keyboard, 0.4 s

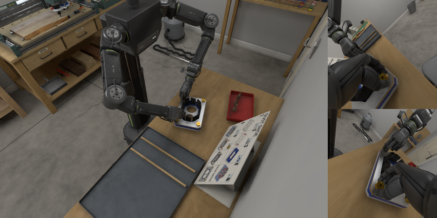R 32 969 705, -1 100 -1, 51 1 86, 18, tips 12 23 104, 20 54 105, 5 54 105, -9 33 53, -18 33 47. L 82 970 892, 0 100 0, 55 0 83, 16, tips 12 -24 104, 19 -51 104, 5 -54 105, -8 -34 52, -18 -33 47. Base. Camera 1873, -4 78 63, 100 5 0

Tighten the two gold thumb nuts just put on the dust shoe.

R> a2 w1 e32 x16 thumb 1 4 -2 index 0 -3 -2 middle 1 -2 0 ring 0 0 -2 little -1 0 -2 L> e28 x15 thumb 1 -3 -2 index 0 2 0 middle 0 1 -1 ring 0 0 -2 little -1 0 -3
